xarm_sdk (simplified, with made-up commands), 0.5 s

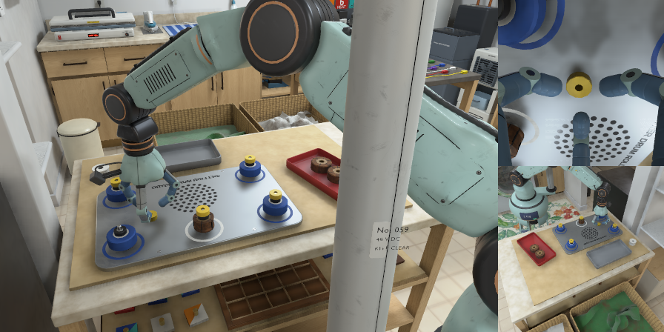R 340 513 41, -1 0 -100, 100 4 -1, 40, tips 0 -28 132, 24 14 133, -24 14 133. Base. Camera -303 317 524, 86 -3 -50, -4 -100 0
arm.set_servo_cartesian([339.8, 513.1, 41.1, -179.7, 0.2, 92.4])
arm.set_gripper_position(239)
arm.move_thumb(0.0, -28.2, 132.4)
arm.move_index(23.8, 13.8, 132.6)
arm.move_middle(-24.2, 14.3, 132.8)
base.move(0.0, 0.0, 0.0)

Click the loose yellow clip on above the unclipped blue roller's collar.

arm.set_servo_cartesian([339.1, 512.8, 24.4, -179.7, 0.3, 92.4])
arm.set_gripper_position(172)
arm.move_thumb(0.0, -23.2, 132.4)
arm.move_index(19.8, 10.8, 132.6)
arm.move_middle(-18.4, 10.8, 132.9)
